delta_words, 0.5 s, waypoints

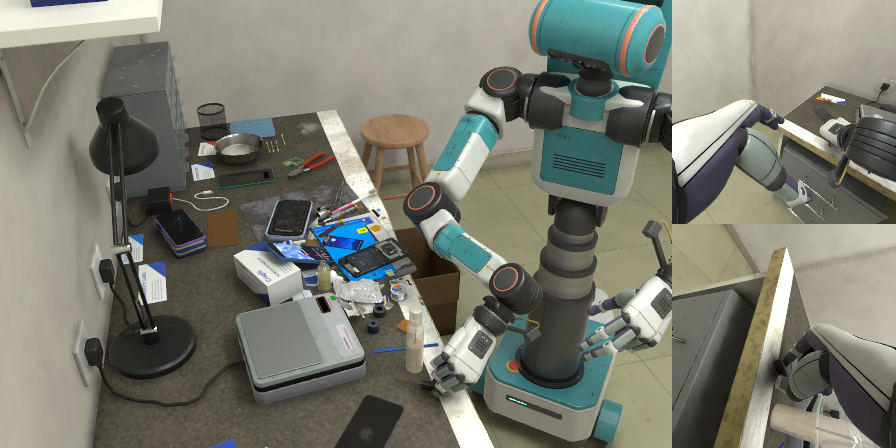R 143 896 824, -60 78 18, -30 -1 -95, 0, tips 13 40 122, 16 66 123, 6 36 82, -8 29 71, -17 30 62. L 382 755 801, -67 69 26, 42 7 90, 93, tips 15 10 122, 24 -103 119, 7 -105 123, -9 -32 79, -18 -32 71. Camera 909, -3 55 83, 100 5 0

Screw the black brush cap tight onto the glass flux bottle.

R right 2 up 35 near 3 tipaway 0t502509497i501494499m500498493r500499494l500501496 L right 0 tipaway 0 close 16t500488500i500511504m500512500r500500499l501500500
